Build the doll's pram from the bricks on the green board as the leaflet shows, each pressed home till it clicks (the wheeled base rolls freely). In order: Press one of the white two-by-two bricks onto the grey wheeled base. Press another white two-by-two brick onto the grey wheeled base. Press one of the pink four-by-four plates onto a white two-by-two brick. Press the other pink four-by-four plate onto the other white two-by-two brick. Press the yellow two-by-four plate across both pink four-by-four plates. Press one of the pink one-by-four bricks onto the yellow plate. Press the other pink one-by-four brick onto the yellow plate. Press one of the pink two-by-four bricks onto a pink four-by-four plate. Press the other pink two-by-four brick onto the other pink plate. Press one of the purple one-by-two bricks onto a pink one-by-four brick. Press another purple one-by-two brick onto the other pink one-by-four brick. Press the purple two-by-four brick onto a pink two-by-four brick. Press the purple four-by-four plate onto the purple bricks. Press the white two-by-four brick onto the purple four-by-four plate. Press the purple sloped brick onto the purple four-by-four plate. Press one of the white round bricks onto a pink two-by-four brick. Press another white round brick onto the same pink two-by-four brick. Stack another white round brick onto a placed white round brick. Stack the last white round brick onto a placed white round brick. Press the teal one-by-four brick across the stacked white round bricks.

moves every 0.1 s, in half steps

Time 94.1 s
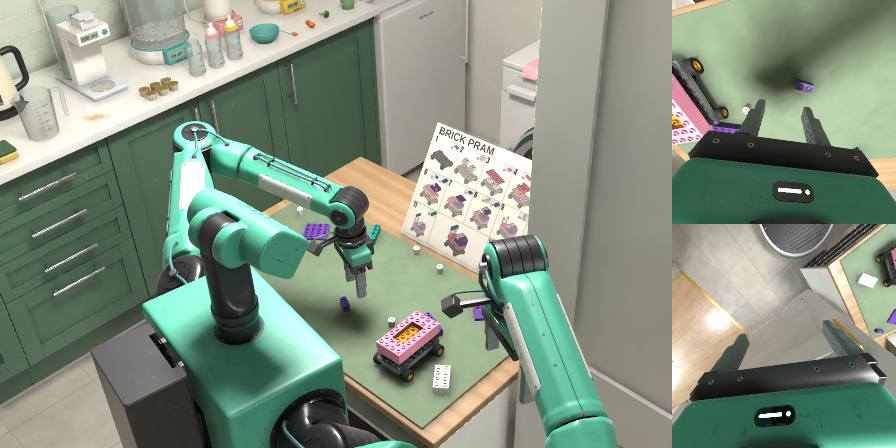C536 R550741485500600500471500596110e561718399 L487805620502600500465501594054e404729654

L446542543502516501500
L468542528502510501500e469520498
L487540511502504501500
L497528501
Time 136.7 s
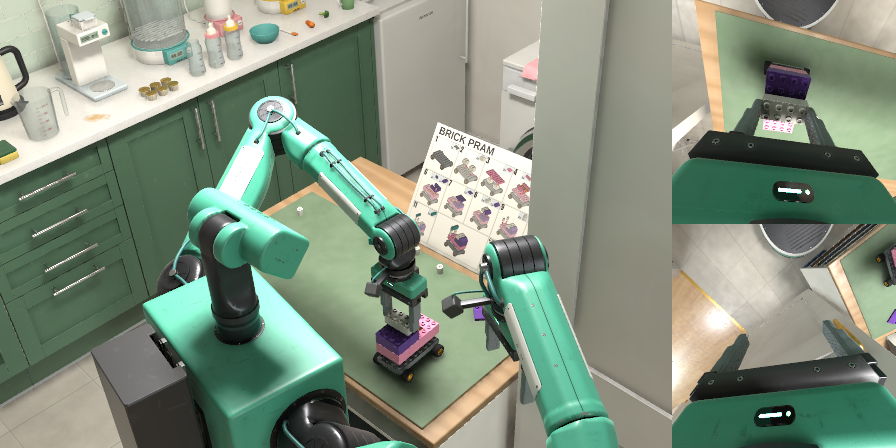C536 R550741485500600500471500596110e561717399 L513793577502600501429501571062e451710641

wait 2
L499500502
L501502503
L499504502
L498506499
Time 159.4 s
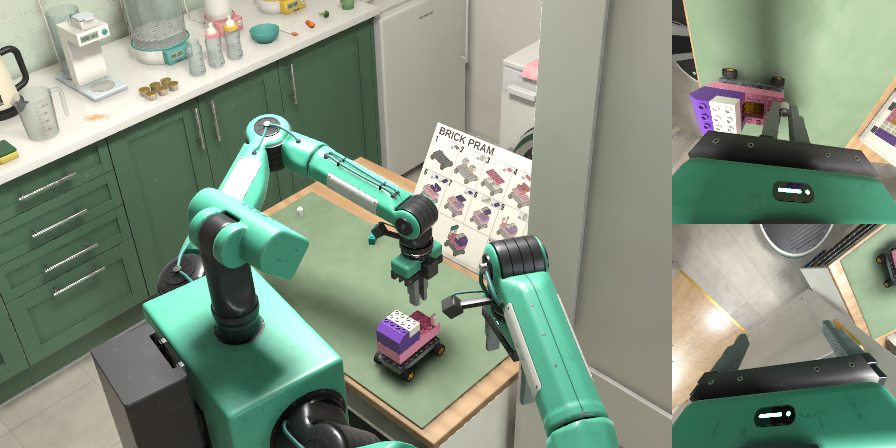C536 R550741485500600500471500596110e561717398 L522797596501600500571499570014e447725648

L495514488
hold
hold
L497498501
hold
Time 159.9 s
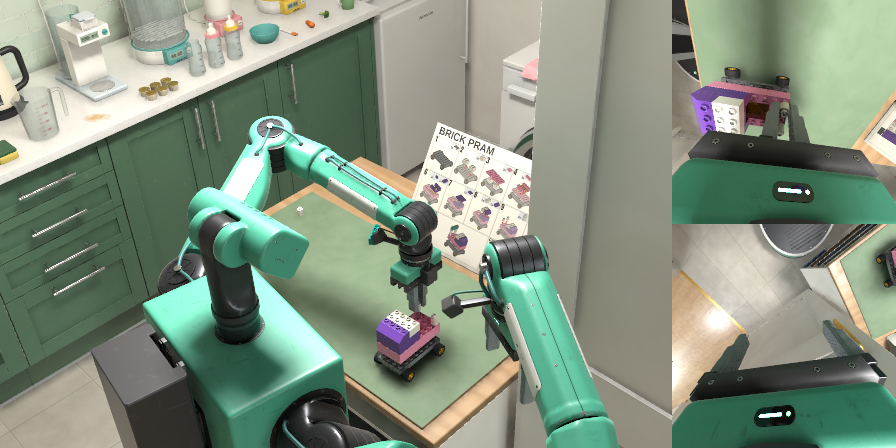C536 R550741485500600500471500596110e561717398 L522799594501600499571500570014e448726648

hold
L497502501
L497506501501498498500
L497508501
L498506499
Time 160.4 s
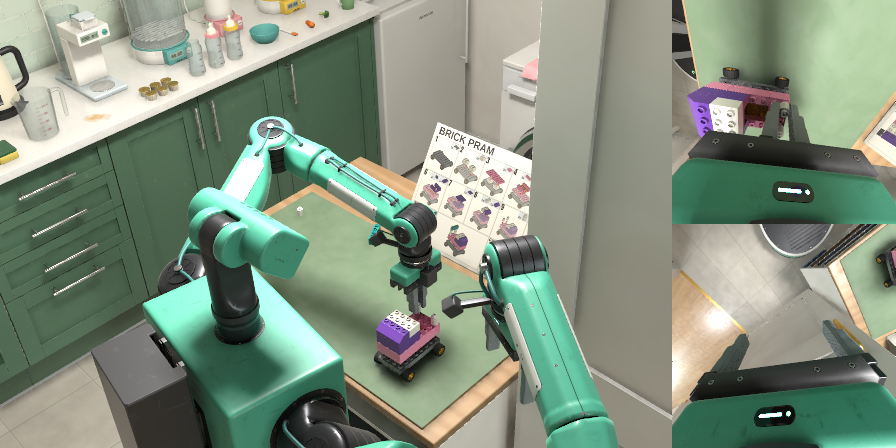C536 R550741485500600500471500596110e561717398 L522800595502600500571499571014e448726648

L498506499
L498506499
L497506501
L497506501
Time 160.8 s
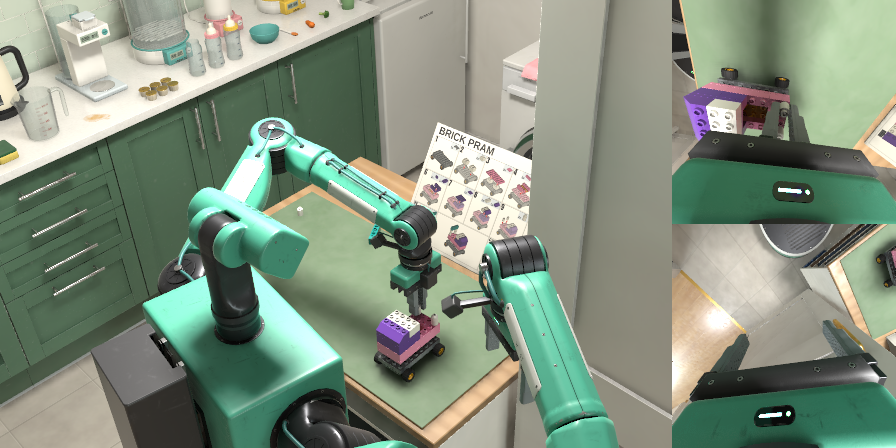C536 R550741485500600500471500596110e561717398 L522802594502600500571499571014e448727648

hold
L497504501
hold
L498504499
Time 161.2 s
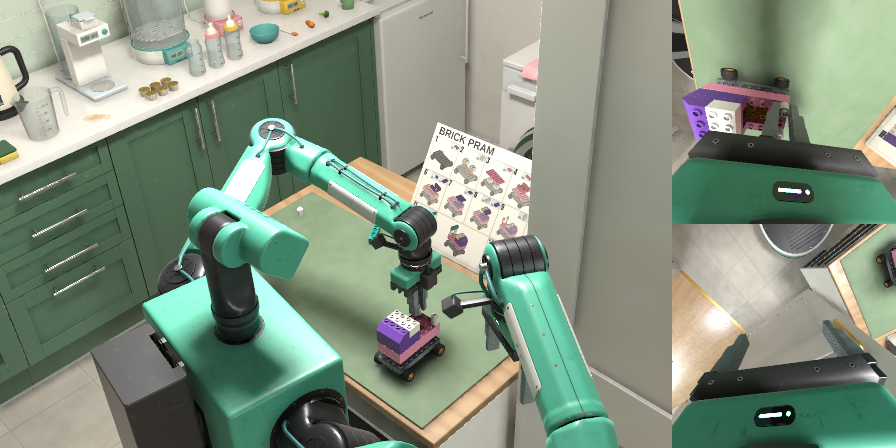C536 R550741485500600500471500596110e561717398 L522802595502600500571499571014e448727648

L498506499
hold
hold
hold
L498498499
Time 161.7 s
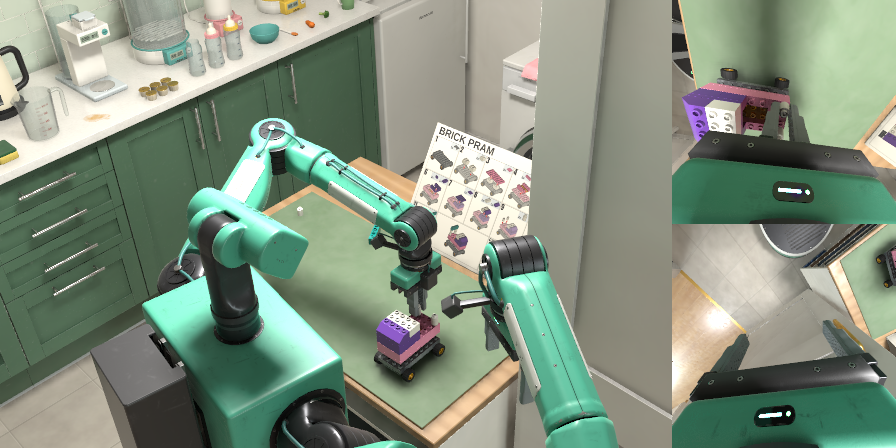C536 R550741485500600500471500596110e561717399 L522802594502600500571499571014e448727648

L498498499500500500510
hold
hold
L496498500
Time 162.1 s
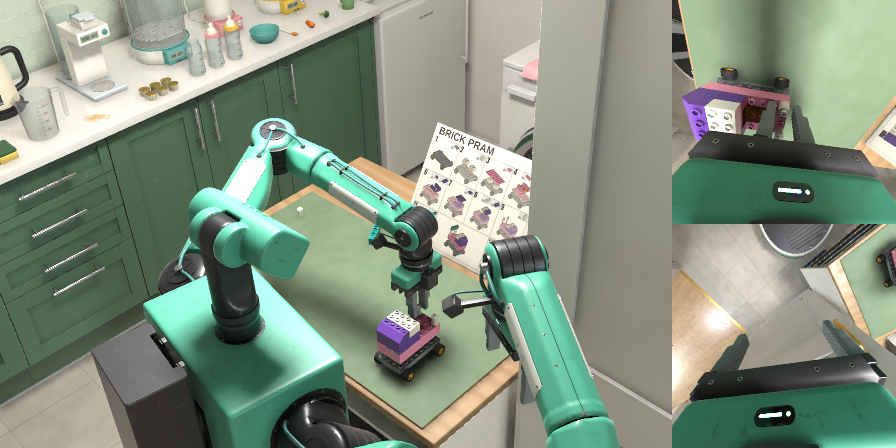C536 R550741485500600500471500596110e561717399 L522802594501600500571499571024e448727648

L496494500
L497476501
L499456506500496500500
L500446525500484500500
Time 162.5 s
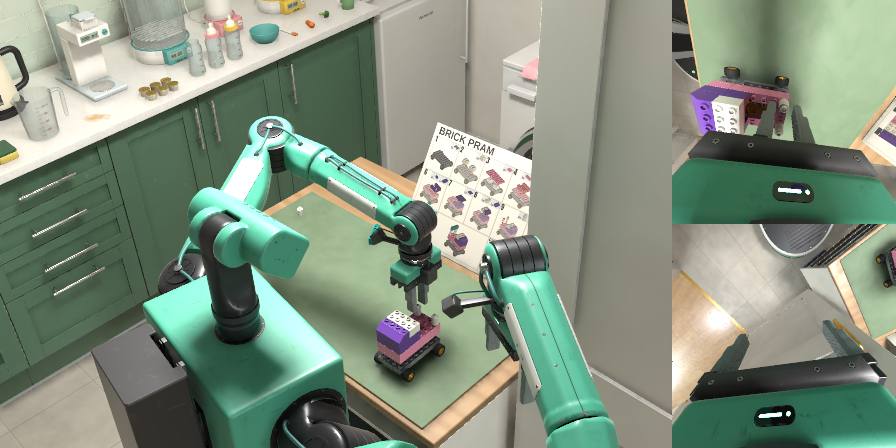C536 R550741485500600500471500596110e561717398 L522797595501600500570499572024e447725648

L501448551500470500514
L500472581500454500500e460490510
L502502602500442500500e461504512
L504520610500438500500e464516514
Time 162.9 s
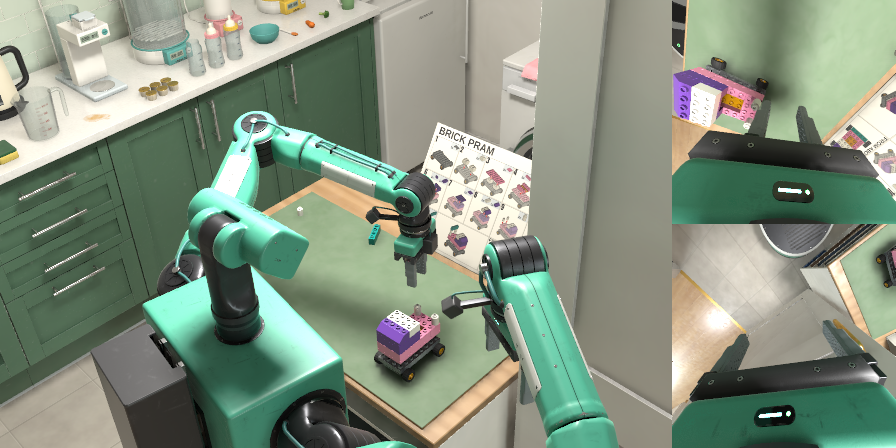C536 R550741485500600500471500596110e561717398 L523791611501600500543499590038e439724650

L504526610500438500500e472520512
L503528608501438498500e476518509
L503528608503436499500
L502526609502438501500
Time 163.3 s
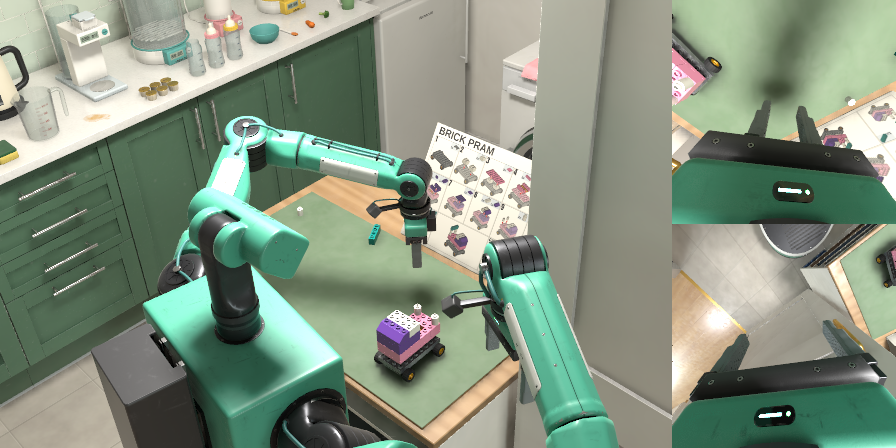C536 R550741485500600500471500596110e561717398 L524798635501600500497500600038e433728653

L502528609500438500500
L503528608501438498500e505518503
L504528606503438499500e513516501
L503530596503444499500e516518500
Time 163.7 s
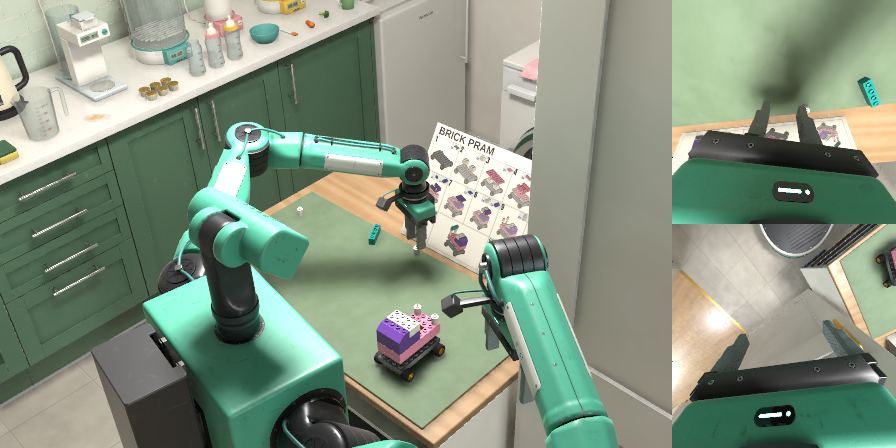C536 R550741485500600500471500596110e561717398 L525804659501600500451500587038e433732653

L503534580501454498500e521522500
L502538549501470498500e521524500
L501540523502486501500e517520498
L499532506502496501500
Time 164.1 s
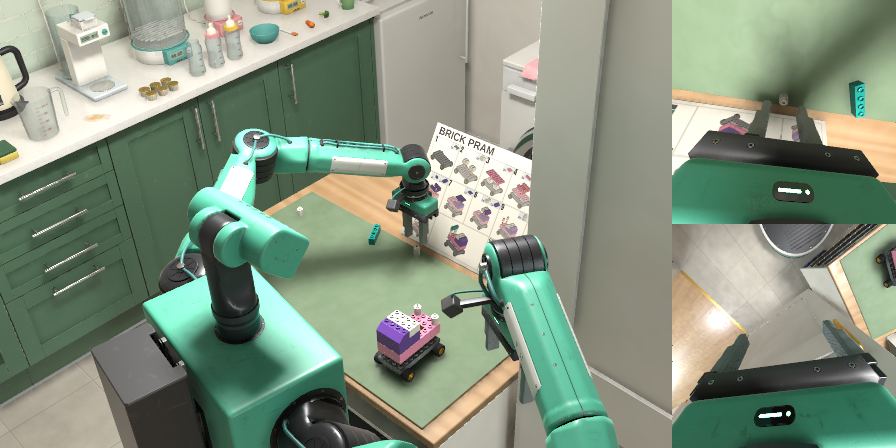C536 R550741486500600500471500596110e561717398 L525813672500600501432500573038e436736654

L500518500
L499506497
L499500497
hold
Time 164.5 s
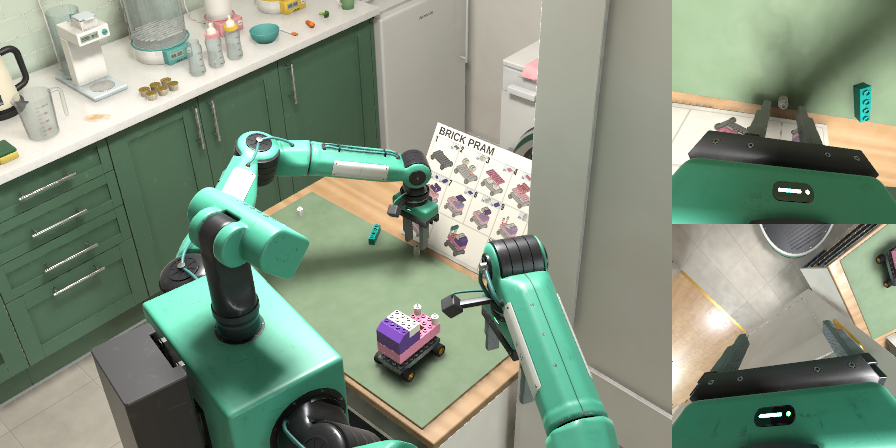C536 R550741485500600500471500596110e561717398 L526815672500600501431499573038e436737654

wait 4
L498498496
hold
hold
hold
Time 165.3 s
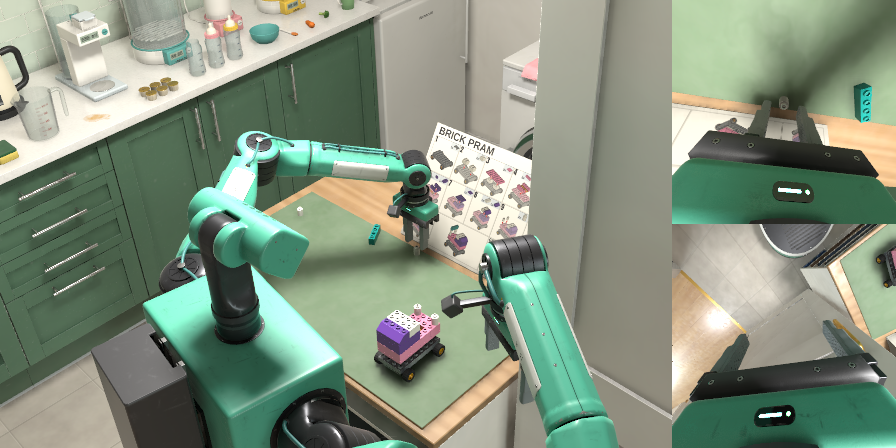C536 R550741485500600500471500596110e561717398 L526815672500600501432499573038e436737654

L500510500
L499520502499500497500
L500522500
L498516499
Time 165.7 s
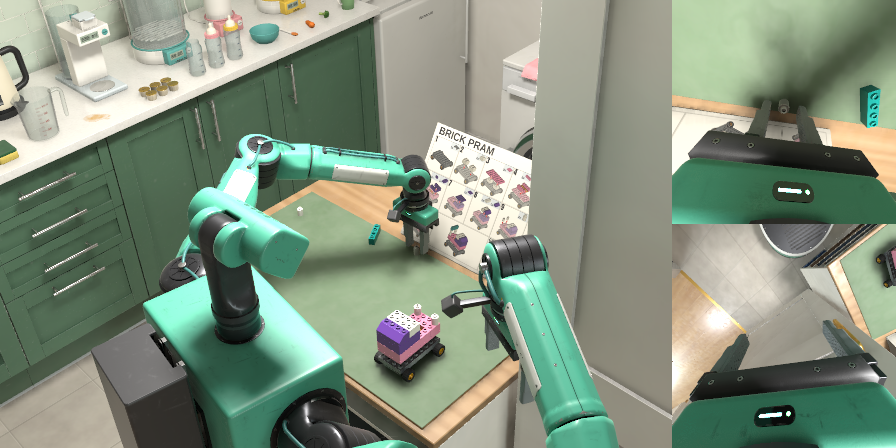C536 R550741486500600500471500596110e561717398 L526819672502600501432500573038e437739654

L498512499
L498506499500500500462
L498502499
hold
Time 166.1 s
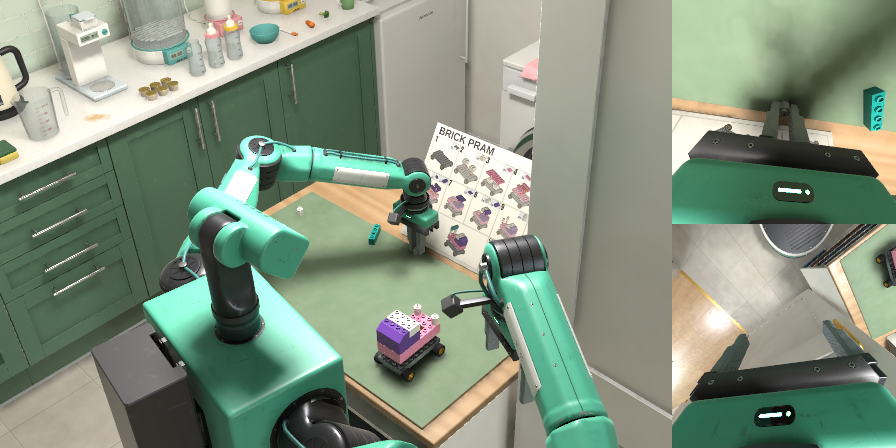C536 R550741485500600500471500596110e561717398 L526821672501600501432500573014e437740654

hold
hold
L498500499
hold
L498502499
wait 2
L499478495500502500500
L499454486500508500500e499474497
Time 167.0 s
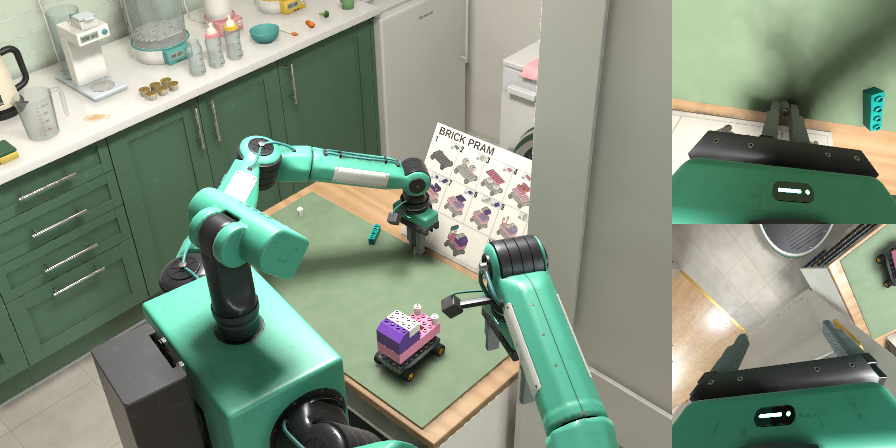C536 R550741485500600500471500596110e561717398 L526820672501600501432500573014e437740654

L499446458500522500500
L501450425500536500500
L504458403500548500500
L505464395500554500500
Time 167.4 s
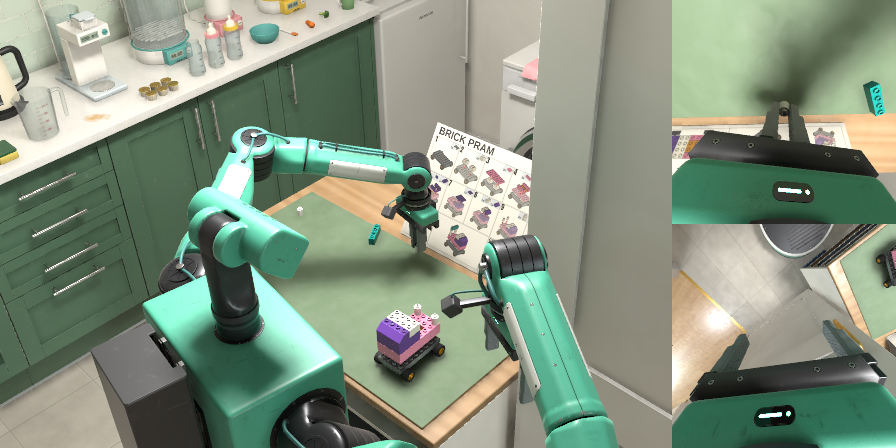C536 R550741485500600500471500596110e561717398 L526809658502600501452500588014e435734654

L505468390500556500500e513478494
L504466387499556502500e521476491
L504466387499558502500e527480490
L504466387498558499500e532484488
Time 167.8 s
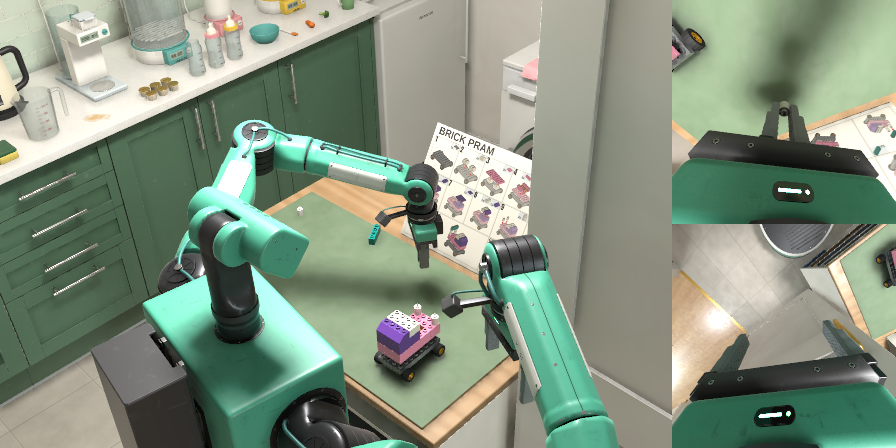C536 R550741485500600500471500596110e561717398 L528802633502600501494499600014e438729652

L504468387498558499500e536482486
L504466387499556502500
L504466387499556502500
L505468390500556500500
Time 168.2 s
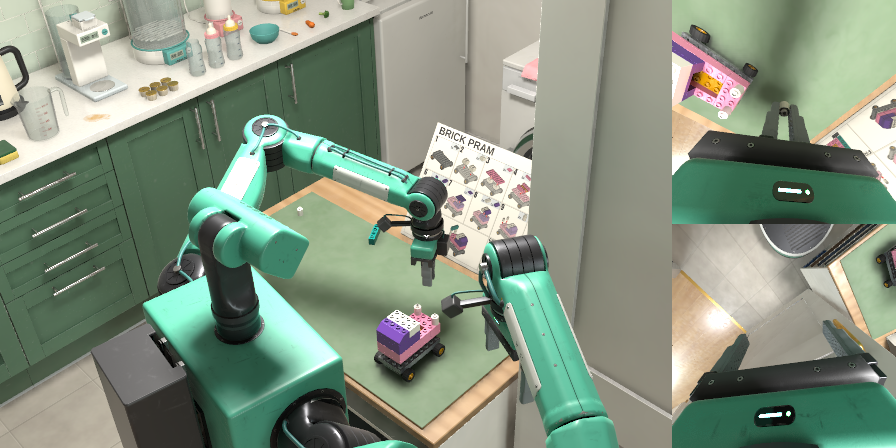C536 R550741485500600500471500596110e561717399 L529795609501600500536499593014e446725648

L503472398498552499500e548482477
L501478409498546499500e546482476
L500492431500536500500
L499508453500526500500
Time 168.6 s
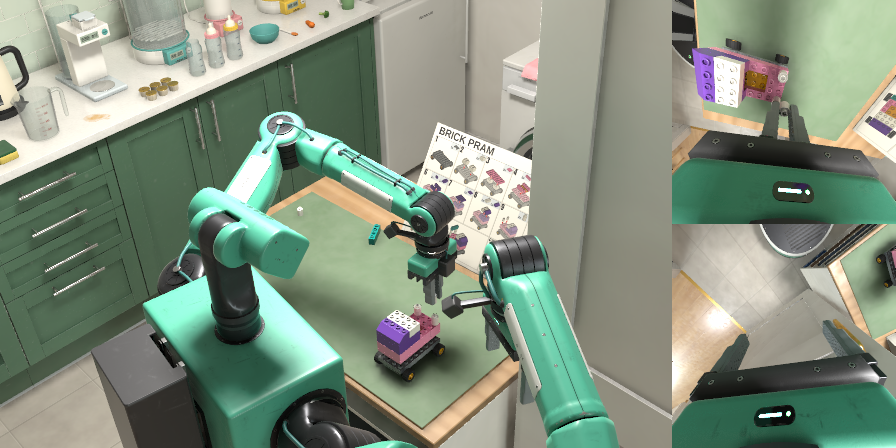C536 R550741485500600500471500596110e561717399 L530791589501600500566499575014e456721643

L500514475498514499500
L499512490
L497508498
hold
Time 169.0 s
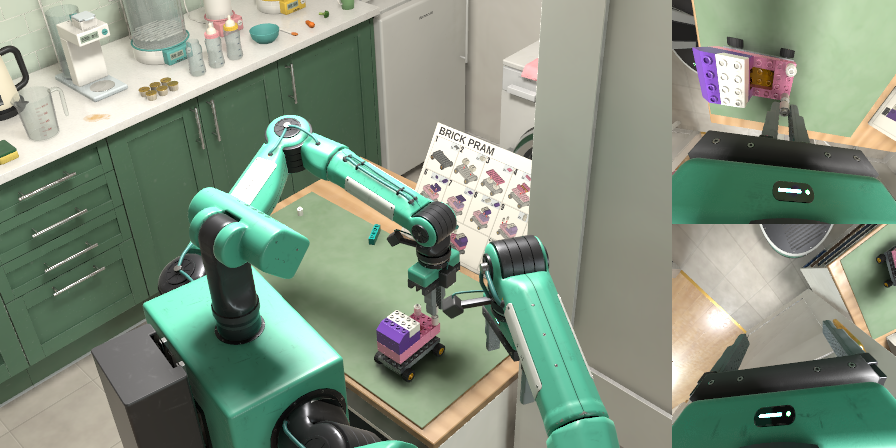C536 R550741485500600500471500596110e561717398 L531794586502600499571499571014e458723643

hold
hold
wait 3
L496498502
hold
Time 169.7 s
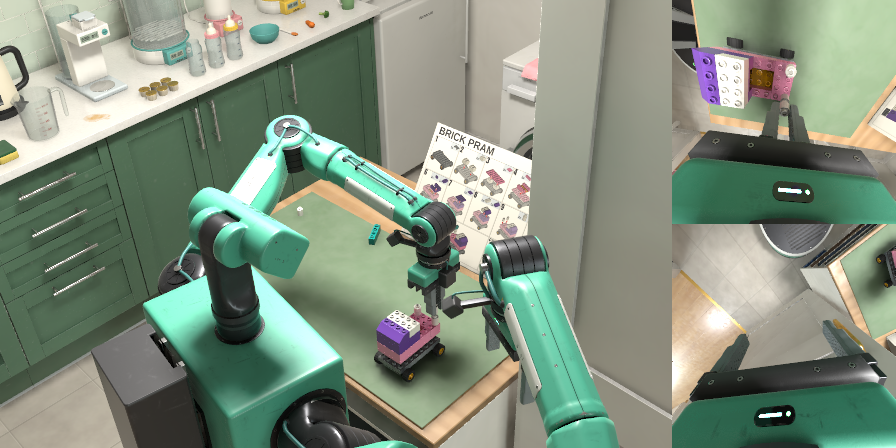C536 R550741485500600500471500596110e561717398 L531794586502600499570499571014e458723643

hold
hold
L498502499
L498506499
L498508499
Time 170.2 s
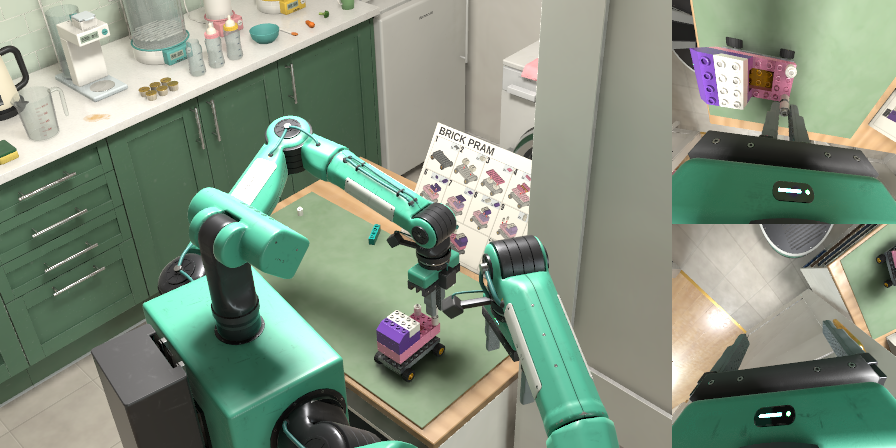C536 R550741485500600500471500596110e561717398 L531795586502600499570499571014e458724643

L498506499
L497506501
L497506501
L497506501
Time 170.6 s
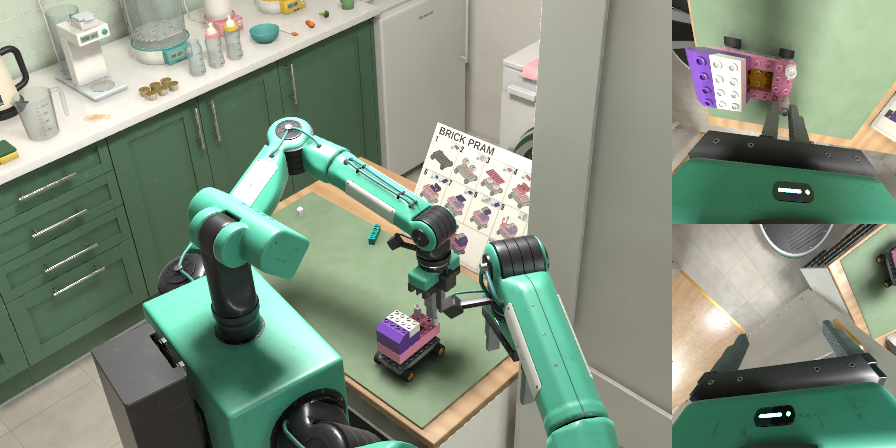C536 R550741485500600500471500596110e561717398 L531796586502600499570499571014e458724643

L497508501
hold
L497502501501500503500
L497504501
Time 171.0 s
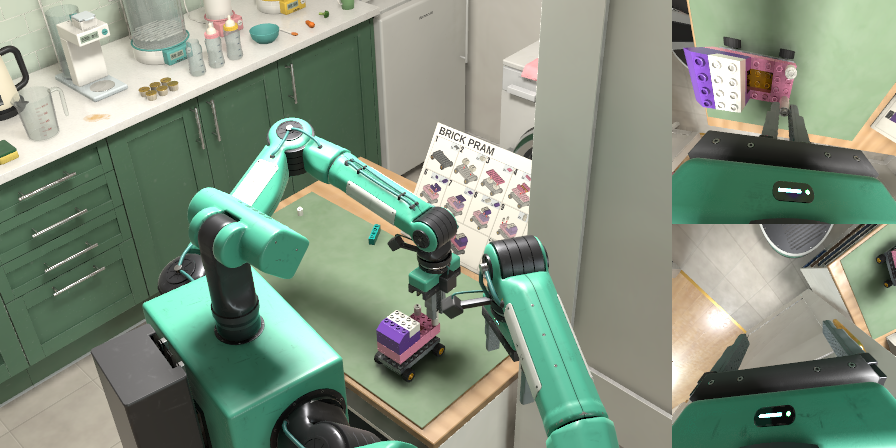C536 R550741485500600500471500596110e561717398 L531797586501600500570500571014e459725643

L497504501500500500500
L496506500
hold
L497506501
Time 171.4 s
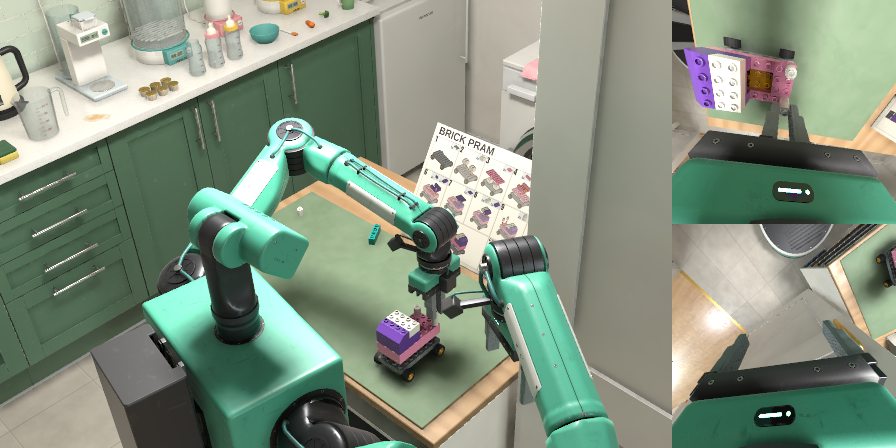C536 R550741485500600500471500596110e561717398 L531797586501600499570500571014e459725643

hold
hold
hold
L497498501
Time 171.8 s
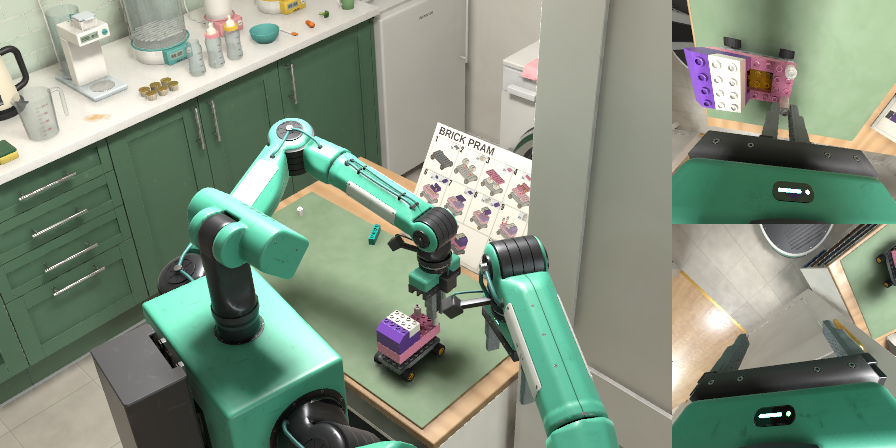C536 R550741485500600500471500596110e561717399 L531797586501600499570500571014e459725643

L497498501500500500510
hold
hold
hold
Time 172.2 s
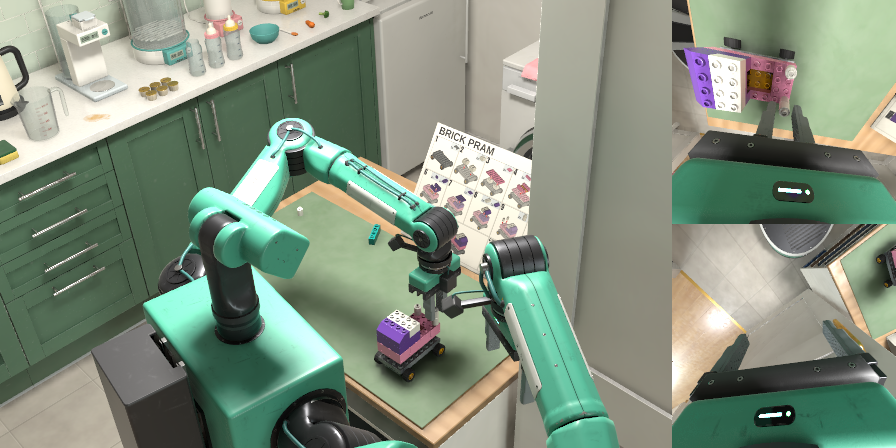C536 R550741485500600500471500596110e561717398 L531797586501600499570500571024e459725643

L496494500
L497476501
L493458508
L478458531
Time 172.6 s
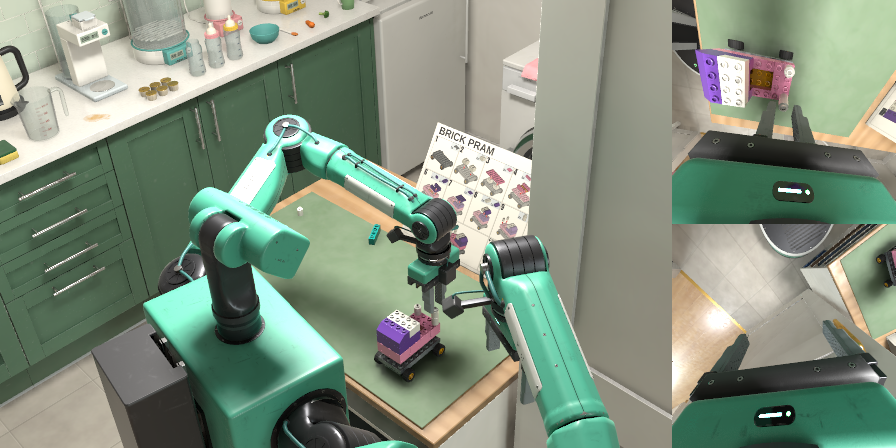C536 R550741485500600500471500596110e561717398 L530791587501600500570500571024e457723643

L460470558500500500514
L449490581e421506533
L444506595e412514533
L440514597e409522531
